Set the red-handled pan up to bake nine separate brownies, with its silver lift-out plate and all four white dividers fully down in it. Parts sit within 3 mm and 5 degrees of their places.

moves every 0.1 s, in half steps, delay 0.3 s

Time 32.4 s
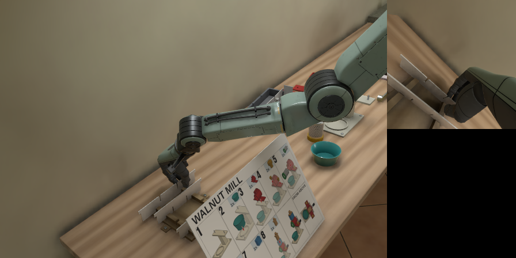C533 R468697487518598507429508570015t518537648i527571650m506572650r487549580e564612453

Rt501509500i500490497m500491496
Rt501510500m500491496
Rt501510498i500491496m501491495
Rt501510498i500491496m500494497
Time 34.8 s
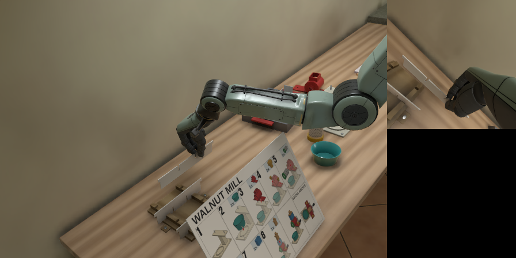C533 R486681506517598506427508567000t520547648i527564647m506562645r487549580e584623458

R590490593500494498500
R590490593501496498500
R590488593501496498500
R589490591500496498500
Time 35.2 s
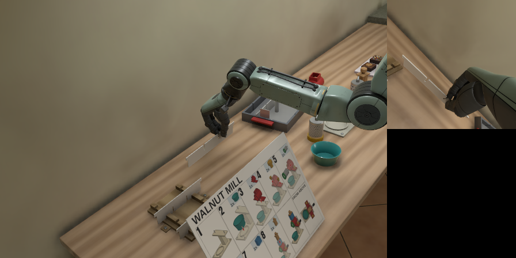C533 R506678527517598506424509564000t520547648i527564647m506562645r487549580e595627463

R589490591500496498500
R587488591500494498500
R590488593500494498500
R590488593500496498500
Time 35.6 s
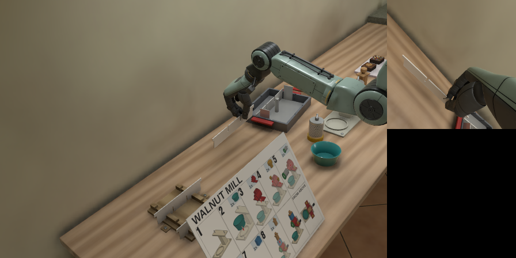C533 R526676547517598506421510561000t520547648i527564647m506562645r487549580e602628468

R589488591500496498500
R588486593500496498500
R588486593500496498500
R586490594500496498500
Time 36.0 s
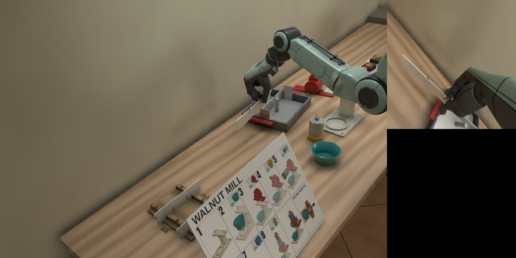C533 R546674568518598506419511557000t520547648i527564647m506562645r487549580e606626478

R582496588500496498500
R571510575
R554524557502498500500
R528530530
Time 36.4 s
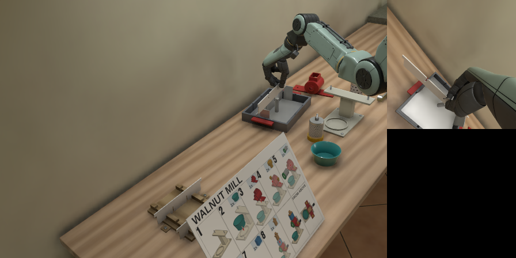C533 R565671589519598506417512554000t520547648i527564647m506562645r487549580e610620492

R509526510
R500516500
hold
hold
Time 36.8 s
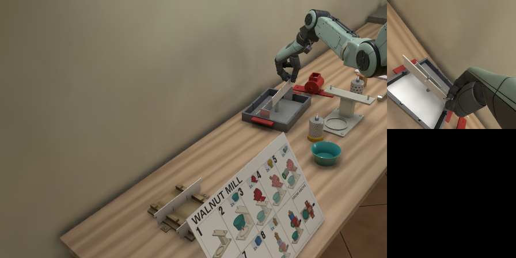C533 R577676602519598506416513553000t520547648i527564647m506562645r487549580e613614503

hold
hold
R496510501497500497500
R495522503494502493500
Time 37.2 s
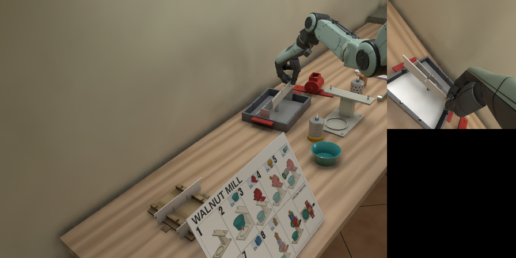C533 R577678602519598507416513553000t520547648i527564647m506562645r487549580e614614503

R495530503496502493500
R497536503497502495500
R498532500
R500522500
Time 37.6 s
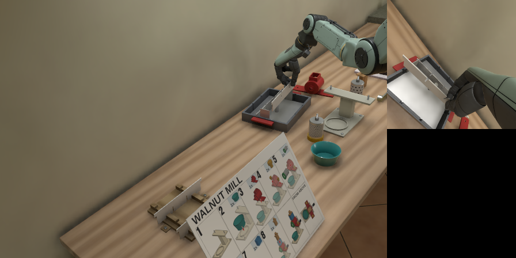C533 R577680602521598504417516553000t520547648i527564647m506562645r487549580e612613504

R500520498
R500516498
R497510497
R497506497
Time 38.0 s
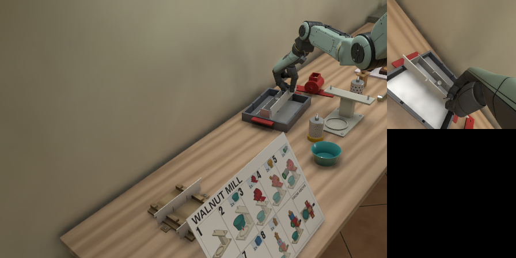C533 R577687603524597502418519554000t520547648i527564647m506562645r487549580e611611507

R500506498497500503500
R502508500495500505500
R502508501
R500506502497500503500
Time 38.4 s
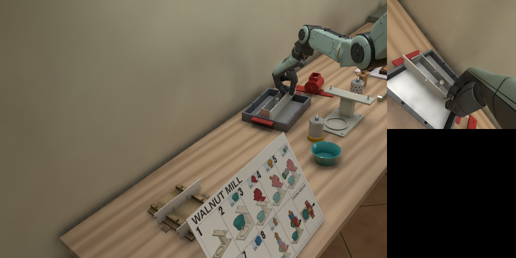C533 R576690602524597503418519554000t520547648i527564647m506562645r487549580e611611507

R500504502498500500500
R500504502
R500510500
R500516500
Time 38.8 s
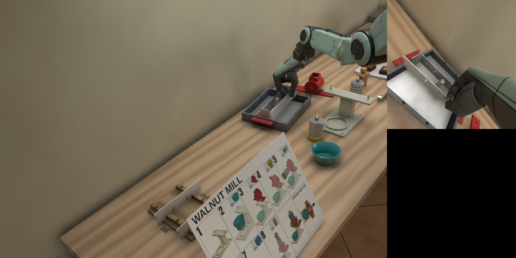C533 R577692602521598500417518553000t520547648i527564647m506562645r487549580e611609509

R500520500
R500518500
R500518500
R500516498
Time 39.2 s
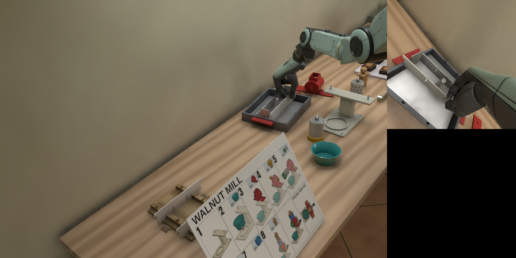C533 R577694602521598499417518553000t520547648i527564647m506562645r487549580e611607511

R500508498
hold
hold
Rt499493499i500504500m500508504
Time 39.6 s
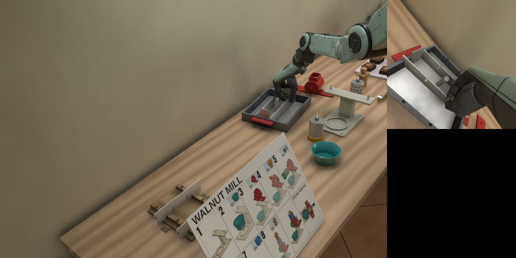C533 R577698602522598500417518553000t520547648i527564647m506562645r487549580e611605513

Rt500496498i499505500m500509504
Rt501496498m500509504
Rt499492500i499507501m500508502
Rt498494501i501505502m500503501
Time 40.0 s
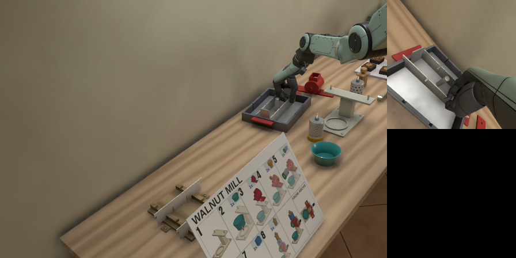C533 R577698602521598500417518553000t520546648i527564647m506563645r487549580e611606512

Rt498496502i501501501m500500501
Rt499500501
Ri500499501
Ri500500501
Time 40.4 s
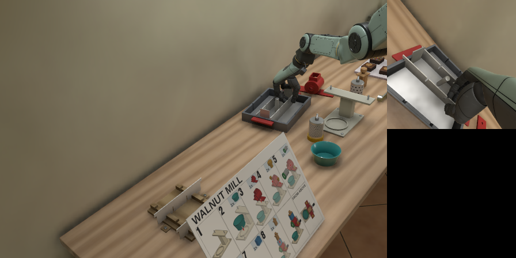C533 R577699602521598500417518553016t519538647i526572648m506574650r487549580e611606513

hold
hold
R500488500
R498474500
R497454497
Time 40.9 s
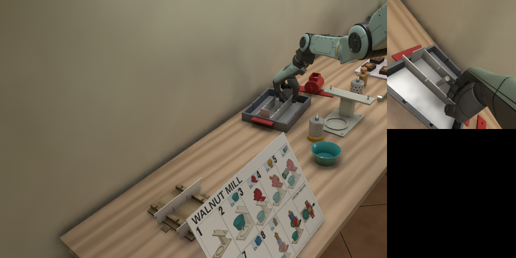C533 R577699602521598500417518553015t518538648i527571650m506572650r487549580e611606513

R493438489
R480438472
R465448453498502500500
R451462436498504500500
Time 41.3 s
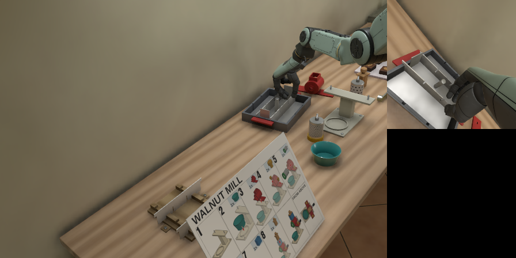C533 R576691602521598500417518553014t518538648i527571650m506572650r487549580e611608509

R434478420496504501500
R426492405496504499500
R421498402496506501500
R420502403496506501500
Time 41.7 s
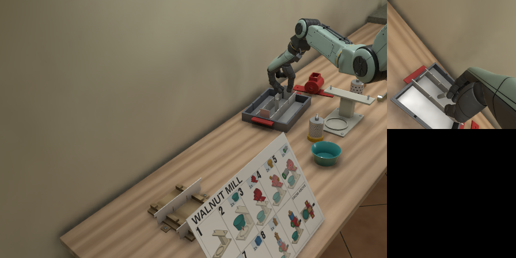C533 R567680591521598499418518555014t518538648i527571650m506572650r487549580e610616498

R420504405496504501500
R420504405496504501500
R420506405496506501500
R419506407496506501500
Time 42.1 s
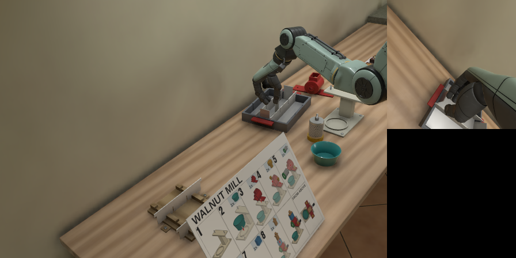C533 R550680569520598496420519558014t518538648i527571650m506572650r487549580e606624484

R419504407497504503500
R421506407497504503500
R421506407496504501500
R419504407496504501500
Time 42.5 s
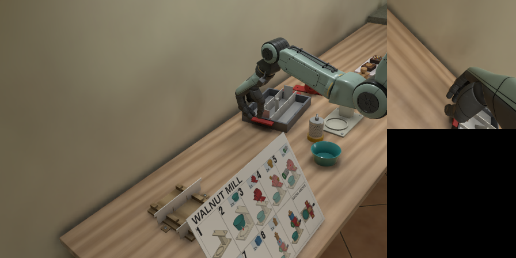C533 R532681548520598494423519560014t518538648i527571650m506572650r487549580e603627473

R419504407497504503500
R419504407497504503500
R421504407497504503500
R421502407496504501500
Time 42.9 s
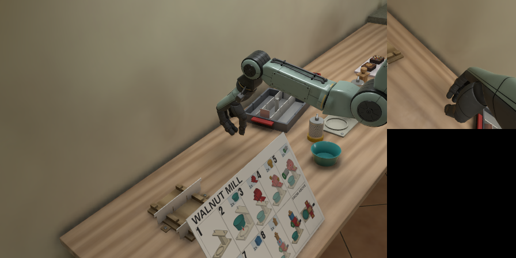C533 R517682529519598491424520562014t518538648i527571650m506572650r487549580e599628466

R421502407498506500500
R419500407499506502500
R421502409497504503500
R427502415497504503500
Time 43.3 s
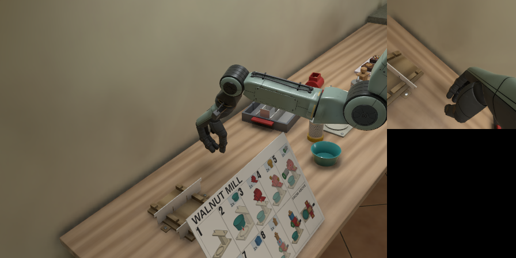C533 R496683506518598489427521565014t518538648i527571650m506572650r487549580e591626461

R439508431
R458518449497502503500
R479530472
R492538492
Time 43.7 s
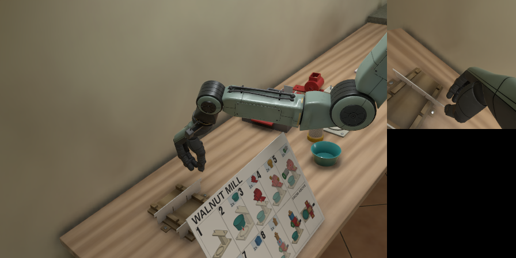C533 R481683488516598487429521567014t518538648i527571650m506572650r487549580e580622456

R500544500
R500542502
R499534502
R497522503
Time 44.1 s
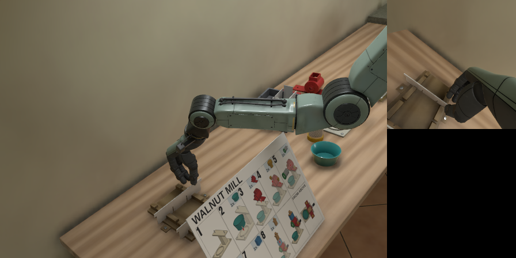C533 R475691480515598485429521568014t518538648i527571650m506572650r487549580e575619454

hold
hold
hold
R502500500
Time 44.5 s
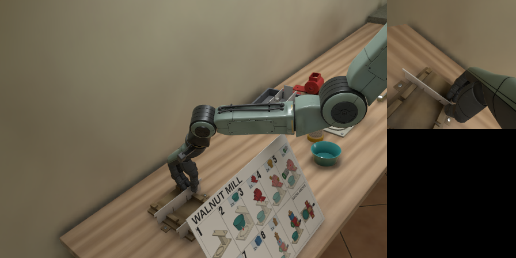C533 R475697481515598485429521567014t518538648i527571650m506572650r487549580e574619455

Rt500506500i500495500m500495500
Rt501509500i500490497m500491496
Rt501510500i500490497m500491496
Rt501509499i500492497m500492496
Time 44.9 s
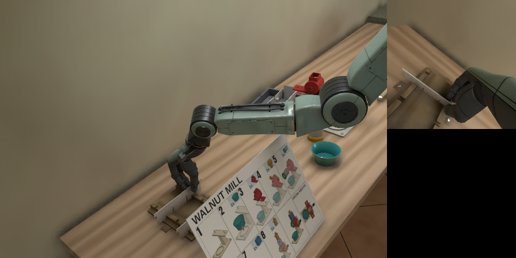C533 R475697481515598485429521568014t518538648i527571650m506572650r487549580e574619455

Rt502514497i500491496m500494497
Rt503518494i500491496m501492495
Rt503520493i500491496m501491495
Rt504521492i499491496
